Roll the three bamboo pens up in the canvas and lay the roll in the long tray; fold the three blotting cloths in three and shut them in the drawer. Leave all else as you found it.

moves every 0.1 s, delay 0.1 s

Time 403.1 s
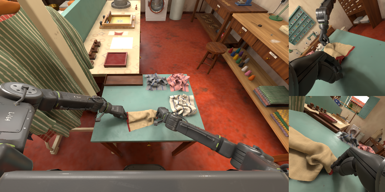C555 R524672333479597509495490599000t512538604i520538604m505543605r492536547l482535543e594613261 L466672329514599500401514496007t513471604i520451605m505451605r492467555l482467550e407573297 E500554

L512499500
L512499500
L512499501
L511500501
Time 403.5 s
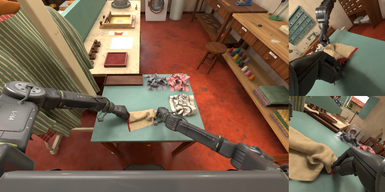C555 R524672333479597509495490599000t512538604i520538604m505543605r492536547l482535543e594613261 L470672329514599500401514496007t513471604i520451605m505451605r492467555l482467550e409573298 E500554

L509500501
hold
L503499499
hold
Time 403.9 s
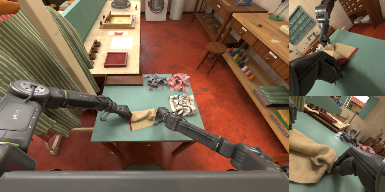C555 R524672333479597509495490599000t512538604i520538604m505543605r492536547l482535543e594613261 L473672330514599500401514496007t513471604i520451605m505451605r492467555l482467550e411574299 E500554

hold
hold
hold
hold
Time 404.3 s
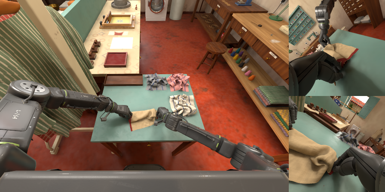C555 R524672333479597509495490599000t512538604i520538604m505543605r492536547l482535543e594613261 L474672330514599500401514496007t513471604i520451605m505451605r492467555l482467550e411574299 E500554

L496499499
L492499499
L487499499
L484499499
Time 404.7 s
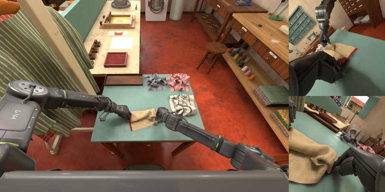C555 R524672333479597509495490599000t512538604i520538604m505543605r492536547l482535543e594613261 L472672330514599500401514496007t513471604i520451605m505451605r492467555l482467550e411574299 E500554

L481499499
L480499499
L479499500
L478499501
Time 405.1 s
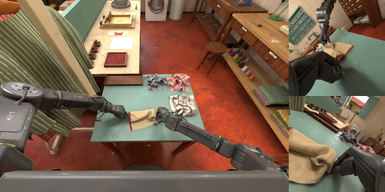C555 R524672333479597509495490599000t512538604i520538604m505543605r492536547l482535543e594613261 L466672329514599500401514496007t513471604i520451605m505451605r492467555l482467550e407573297 E500554

L481499503
L485499505
L492499508
L497500511
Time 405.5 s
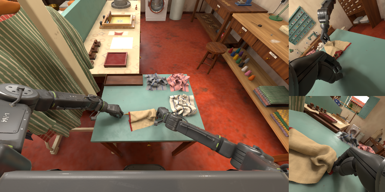C555 R524672333479597509495490599000t512538604i520538604m505543605r492536547l482535543e594613262 L460671330514599500401514496007t513471604i520451605m505451605r492467555l482467550e405573295 E500554

L500500512
L500500511
L500500507
hold
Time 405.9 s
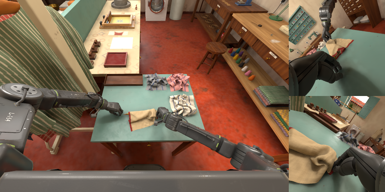C555 R524672333479597509495490599000t512538604i520538604m505543605r492536547l482535543e594613261 L459672334514599500401514496007t513471604i520451605m505451605r492467555l482467550e407574296 E500554

hold
hold
R502499500 L502499499
R505500500 L504499498
R508500501 L508499497
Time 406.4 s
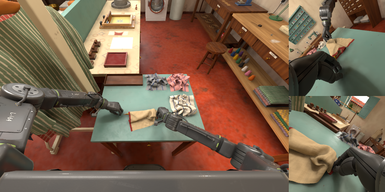C555 R525672333479597509495490599000t512538604i520538604m505543605r492536547l482535543e594613261 L459672335514599500401514496007t513471604i520451605m505451605r492467555l482467550e408574297 E500554

R509500502 L510499497
R509500502t502508498i498497499 L511499497501500500500
R509500502t502505499i499499500m500498500l500500501 L511499498
R509500501t501504499m500499500r500499502l500500502 L511500499
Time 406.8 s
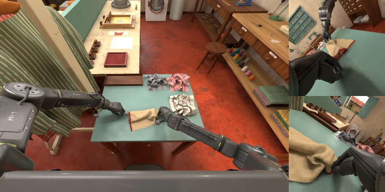C555 R527672334479597509495490599000t512537604i520539605m505543604r492536547l482535543e595612261 L462672335514599501401514496007t513471604i520451605m505451605r492467555l482467550e408574297 E500554

R509500501t501505498m500498499 L511500499
R509500501t501506498i499497499m500497499 L511500499
R509500501t502508498i499496499 L512499499
R509500501t502509497m500496498 L511499500
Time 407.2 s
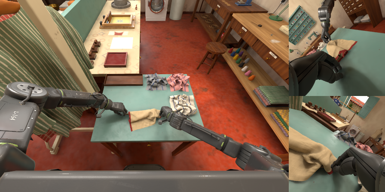C555 R530672334479597509495490599000t512537604i520540605m505543605r492535549l482535544e597610261 L466672335514599501401514497007t513471604i520451605m505451605r492467555l482467550e410574298 E500554

R508500501t502510496i498495498r500501499l500500499 L511499500
R508500502t501511496m499495498 L511499500
R507500501t501510496i497494498m499495498r500501498 L512499500
R507500501l500500499 L511499500
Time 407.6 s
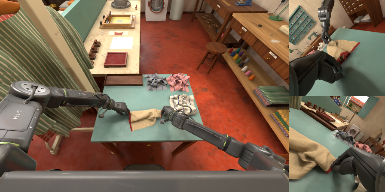C555 R533672335479597509494490599000t512538604i521540605m505543605r492536548l482535544e599609261 L469672335514599501401514496007t513471604i520451605m505451605r492467555l482467550e412574299 E500554

R506500501 L511500500
R506500501 L511500501
R506500501t502505498i500500499m500498499r500499502l501500501 L511500501
R505500500r500499503l501499503 L510499501
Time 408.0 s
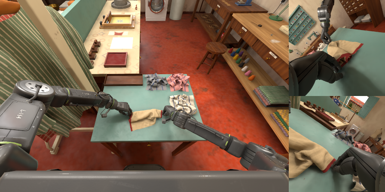C555 R535672336479597509495490599000t511538604i519539605m505542605r492536547l481535543e600609261 L473672335514599501401514497007t513471604i520451605m505451605r492467555l482467550e414575300 E500554

R504500500t501502499i500501500m501499500r500499504 L508499501
Ri500501500r500499504l500499503
Rm500499500
Ri501501500m499500500l500500502
